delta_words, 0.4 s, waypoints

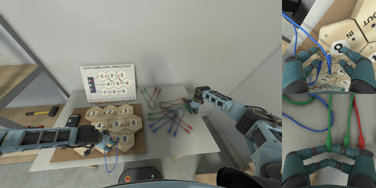R 404 662 420, 2 100 0, 14 -1 99, 5, tips 19 -10 107, 19 11 108, -19 4 107, -19 -6 107. L -191 613 167, 16 97 16, -76 1 65, 56, tips 19 37 130, 19 -35 129, -19 -36 129, -19 35 129. Base. Head -5 48. Camera 671, 0 74 67, 100 0 0

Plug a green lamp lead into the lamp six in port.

R left 30 up 160 away 7 tipaway 5 ccw 4 tipleft 18 close 5t500507495i500488492m500489491r500511491 L up 51 near 1 tipaway 0 open 18t500507501i500491502m500492502r500509502 B500500500
